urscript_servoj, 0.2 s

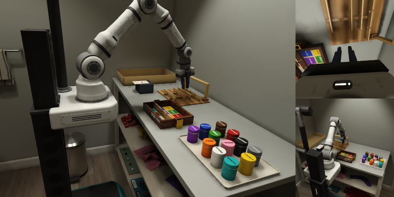R joints -9 39 97 -2 36 -80, 651 85 126, 14 0 -99, 99 2 14, 21. Torso joints 591. Base. Camera -27 -955 497, 35 87 -36, 93 -36 4
servoj([-0.1518, 0.6828, 1.6915, -0.0433, 0.6286, -1.4009])
rq_move(206)
set_torso([0.591])
set_base([0.000, 0.000, 0.0000])

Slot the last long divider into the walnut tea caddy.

servoj([-0.1860, 0.7883, 1.4957, -0.0438, 0.6908, -1.3688])
set_base([0.000, 0.000, 0.0001])
